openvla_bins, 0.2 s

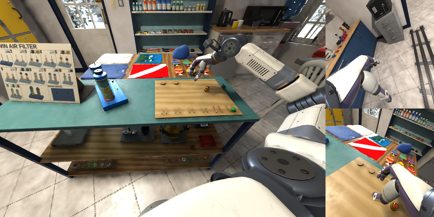R 172 -182 604, -33 70 64, -23 -71 66, 44, tips 15 17 124, 24 76 125, 7 76 125, -10 40 66, -22 39 59. L -674 430 -99, 0 72 69, 83 -39 40, 96, tips 15 12 123, 21 -106 124, 4 -106 125, -13 -107 122, -28 -104 102. Base. Head -27 44. Camera 407, 0 -72 -69

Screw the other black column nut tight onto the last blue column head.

163 129 138 129 120 133 118 128 128 128 128 128 128 128 128 128 128 128 128 128 128 128 128 128 128 128 128 128 255 128 128 128 128 128 128 128 128 128 128 128 128 128 128 128 128 128 128 128 128
